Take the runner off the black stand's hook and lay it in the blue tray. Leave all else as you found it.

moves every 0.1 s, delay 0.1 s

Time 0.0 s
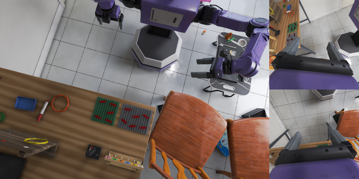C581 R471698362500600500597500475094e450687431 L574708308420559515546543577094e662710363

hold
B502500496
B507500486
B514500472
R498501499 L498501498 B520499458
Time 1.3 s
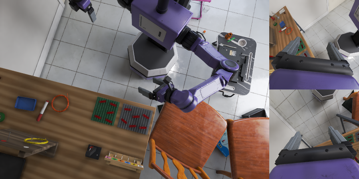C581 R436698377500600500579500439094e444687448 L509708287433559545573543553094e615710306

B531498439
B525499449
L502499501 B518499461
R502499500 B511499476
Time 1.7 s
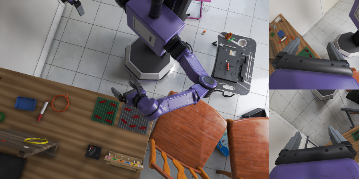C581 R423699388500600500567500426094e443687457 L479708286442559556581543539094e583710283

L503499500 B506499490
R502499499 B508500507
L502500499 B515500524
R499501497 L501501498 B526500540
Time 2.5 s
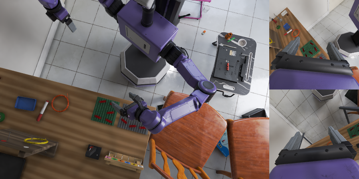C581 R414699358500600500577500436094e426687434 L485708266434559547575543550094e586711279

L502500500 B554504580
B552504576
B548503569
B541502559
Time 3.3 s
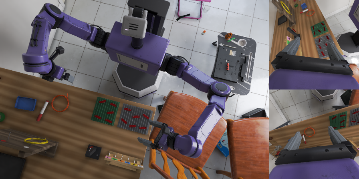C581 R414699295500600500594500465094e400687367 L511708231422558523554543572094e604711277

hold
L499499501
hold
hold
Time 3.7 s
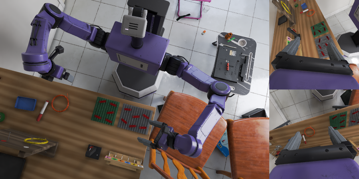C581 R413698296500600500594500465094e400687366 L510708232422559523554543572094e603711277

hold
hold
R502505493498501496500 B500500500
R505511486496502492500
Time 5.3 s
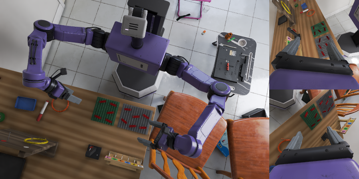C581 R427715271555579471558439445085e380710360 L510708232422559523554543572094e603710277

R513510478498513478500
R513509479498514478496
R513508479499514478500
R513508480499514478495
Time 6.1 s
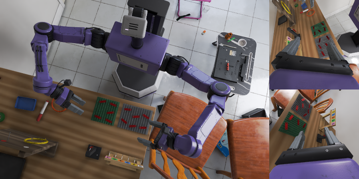C581 R434721257572547449506422437068e375721363 L510708232422559523554543572094e603711277

R511507482500515479500
R510506482500515479495
R510506482501515479500
R509506481501515480496
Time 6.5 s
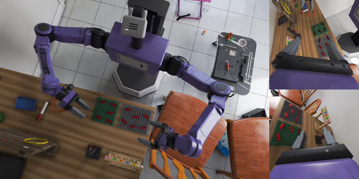C581 R438723251571530437478424438058e374724364 L510708232422559523554543572094e603710277

R508506481501516480500
R508506482501516480496
R507506482501517480500
R507506483501517481496
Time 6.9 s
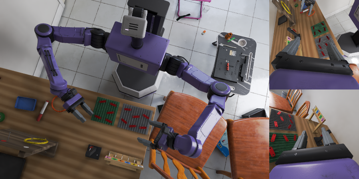C581 R440724246566518427455432443050e374725364 L510708232422559523554543572094e603710277

R506506483501517481500
R507506483501517482497
R506507482501517482500
R505507482502517482500
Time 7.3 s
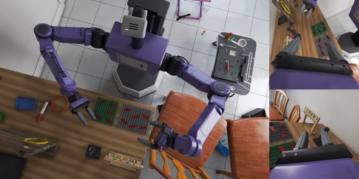C581 R442727239552505415430446454043e375720361 L510708232422559523554543572094e603710277

R504507482502518482500
R503507483502519482497
R503508483501519483500e518474474
R502509483501519483500
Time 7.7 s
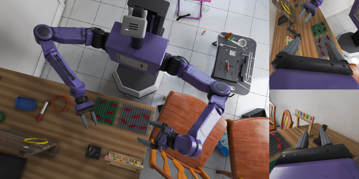C581 R444729234534498406413463469040e380712354 L510708232422559523554543572094e603710277

R502509483501520484500
R502509483502520484500
R502509483502521485500
R501510483502521486500
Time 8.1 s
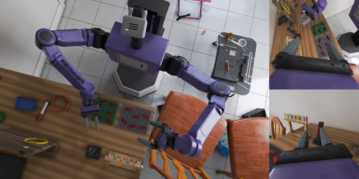C581 R444731229516496401404477486040e385707346 L510708232422559523554543572094e603711277

R501511482502521486500
R500511482501521487500
R500511484501520489500
R499510486501518491500
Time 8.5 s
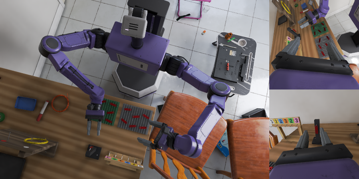C581 R444735222489497401401494511040e396702332 L510708232422559523554543572094e603711277

R499508488502515493500
R499507490502512495500
hold
hold
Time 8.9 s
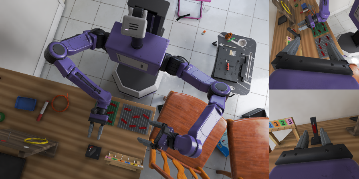C581 R444738219476500403403500524040e402701326 L510708232422559523554543572094e603711277

hold
R500500500
hold
hold
R498500489500500500494
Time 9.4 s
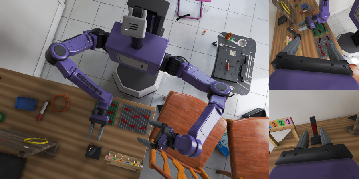C581 R444738219474500403403500526040e404701324 L510708232422559523554543572094e603711277

R495500479500500500484
R493501471
R492501470
R494501476
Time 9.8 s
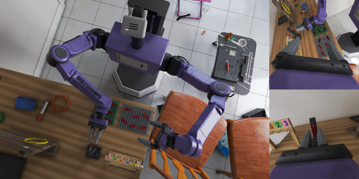C581 R442738212474500403403500526024e404703322 L510708232422559523554543572094e603711277

R495500482
hold
hold
R500500499
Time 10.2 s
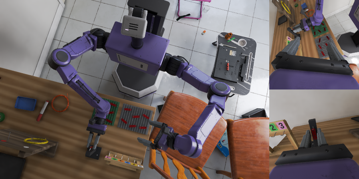C581 R441738207474500403403500526024e405705319 L510708232422559523554543572094e603711277

R500500500500500500484
hold
R500500500
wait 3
R500499501
R501497503
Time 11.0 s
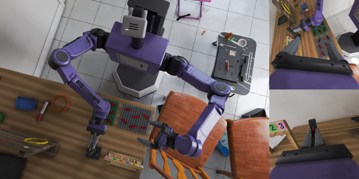C581 R441738207474500403403500526013e405705319 L510708232422559523554543572094e603711277

R501495506
R502494508
R503492511
R502491514
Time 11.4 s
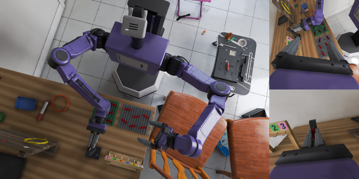C581 R441737209474500403403500526013e405704320 L510708232422559523554543572094e603711277

R497490519503501499500
R489491523507502497500
R474492529513503494500
R460496535518504492500e469492546
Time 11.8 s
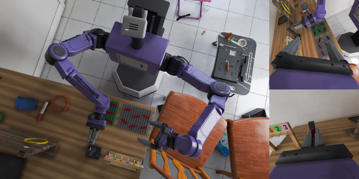C581 R439734215473507404404501528013e401701327 L511708232422558523554543572094e603711277

R448498538520504491500
R442501540520504491500
R439503539520504491500
R438505537519504492500
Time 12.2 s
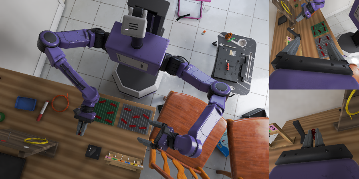C581 R424733226470527408405503532013e392701340 L510708232422558523554544572094e603710277

R437506536519505492500
R436507535519505492500
R435508535518505492500
R435509534518504492500
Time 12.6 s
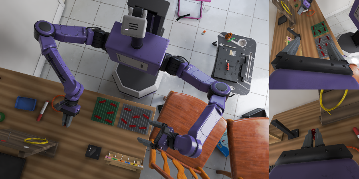C581 R402735239469549419408505538013e381707359 L510708232422558523554543572094e603710277

R434510533518504492500
R434511532518504493500
R434512532518504493500
R434513531518504493500e492519513
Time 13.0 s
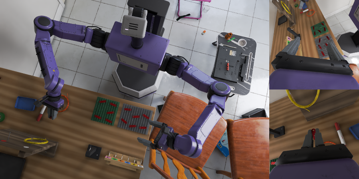C581 R384738249471564429409505542013e378713367 L510708232422558523554543572094e603710277

R434514531518504493500e494515508
R433516530518505493500e496511503
R433518529518505493500
R433520528518505493500
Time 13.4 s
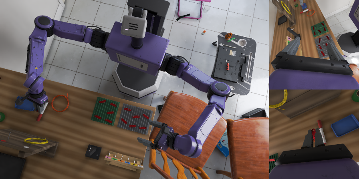C581 R360743259475580446412504547013e376718371 L510708232422559523554543572094e603711277

R434523526519505492500
R436525524518505492500
R442528519517504493500
R451530513514503495500
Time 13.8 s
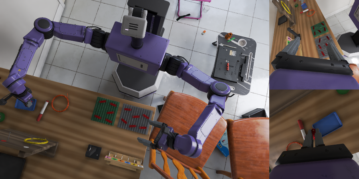C581 R342750267480590462414503551013e376717367 L510708232422559523554544572094e603711277

R464529506510502497500
R476525501
R487516499502501500500
hold
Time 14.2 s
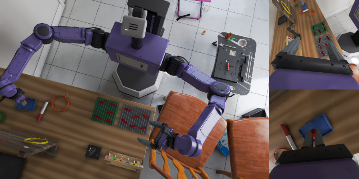C581 R331759269483595472415501553013e377717359 L510708232422559523554543572094e603711277

hold
hold
R498505497
R496510495500500501500
R495513494
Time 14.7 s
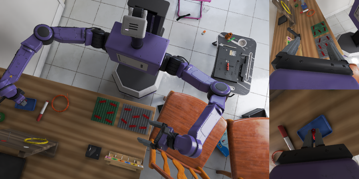C581 R330761268483595472416500554013e377718358 L510708232422559523554544572094e603711277

R496512496
R498508498
R499505500
R500503500
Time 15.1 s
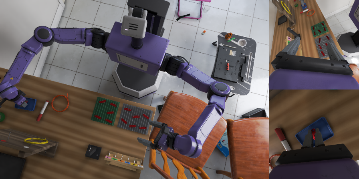C581 R329764267482594472415500553013e376719357 L510708232422559523554543572094e603711277

hold
hold
hold
R500500500500500500515
hold
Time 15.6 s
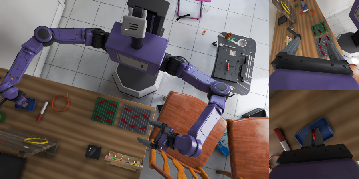C581 R328765267482594472416500554013e376719357 L510708232422559523554543572094e603711277

hold
hold
R501494502
R502485504
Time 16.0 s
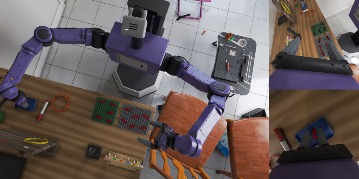C581 R328765267482594472416500554028e376719357 L510708232422559523554543572094e603711277

R505470507
R507456511
R509448513500500500540
R508449513500500500540
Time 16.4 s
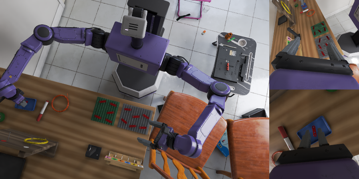C581 R330755269482594472416500553028e378715359 L510708232422559523554543572094e603711277

R507458511500500500540
R505471507501500500526
R503482504
hold
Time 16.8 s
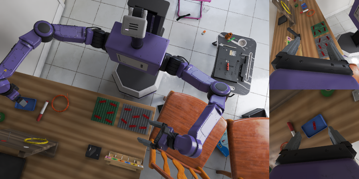C581 R332742272482594472416500554094e380711360 L510708232422559523554543572094e603711277

hold
hold
hold
hold
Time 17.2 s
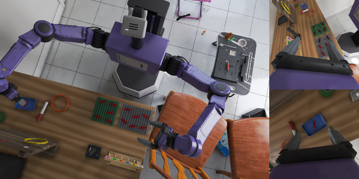C581 R332741273482595473416499553094e380710359 L510708232422559523554543572094e603711277

hold
hold
hold
hold
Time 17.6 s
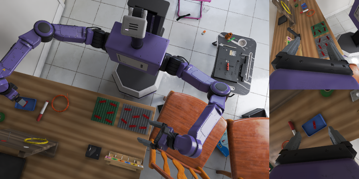C581 R332741273482595473416499554094e380710359 L510708232422559523554543572094e603711277

hold
hold
hold
hold
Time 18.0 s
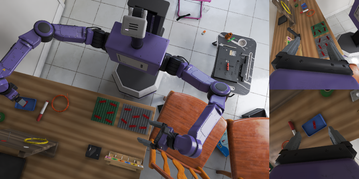C581 R332741273482595473416499553094e380710359 L510708232422559523554543572094e603711277

done
